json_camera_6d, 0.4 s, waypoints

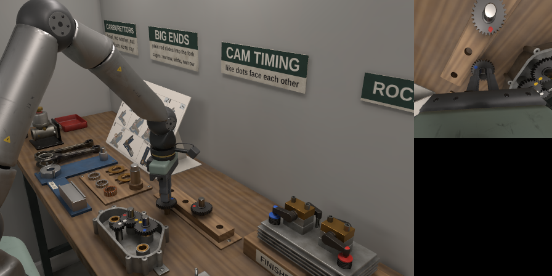R -115 162 1031, 1 93 37, -21 37 -91, 16. Camera 597, -1 -93 -38
{"arm": {"position": [-0.115, 0.162, 1.031], "rotation": [0.977, 0.072, -0.199, -0.211, 0.367, -0.906], "gripper": 0.016}}

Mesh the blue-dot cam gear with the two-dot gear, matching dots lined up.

{"arm": {"position": [-0.117, 0.132, 1.015], "rotation": [0.984, 0.060, -0.167, -0.177, 0.367, -0.913], "gripper": 0.000}}
